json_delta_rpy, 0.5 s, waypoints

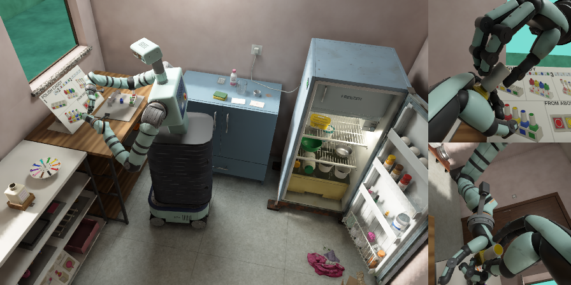R 511 45 983, 22 54 -81, -49 78 39, 31, tips 12 17 104, 20 61 106, 5 61 106. L 546 28 929, 39 -81 -45, -86 -13 -50, 0, tips 13 -14 104, 15 -21 79, 5 -30 59. Base. Camera -283 1532 2125, 2 -74 -67, -100 -6 3

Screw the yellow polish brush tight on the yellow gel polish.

{"right": {"position": {"x": -0.6, "y": -0.3, "z": 0.2}, "rotation": {"roll": -29.4, "pitch": -28.6, "yaw": 52.6}, "grip": 0.40, "thumb": {"thumb_x": 0.4, "thumb_y": -0.3, "thumb_z": 0.0}, "index": {"index_x": 0.0, "index_y": -0.6, "index_z": -0.2}, "middle": {"middle_x": 1.0, "middle_y": -0.2, "middle_z": -0.1}}, "left": {"position": {"x": -0.4, "y": -0.1, "z": 0.4}, "rotation": {"roll": 0.1, "pitch": -0.1, "yaw": -0.1}, "thumb": {"thumb_x": 0.2, "thumb_y": -0.2, "thumb_z": 0.5}, "index": {"index_x": 0.0, "index_y": 0.0, "index_z": -0.1}, "middle": {"middle_x": -0.2, "middle_y": -1.9, "middle_z": -6.4}}}
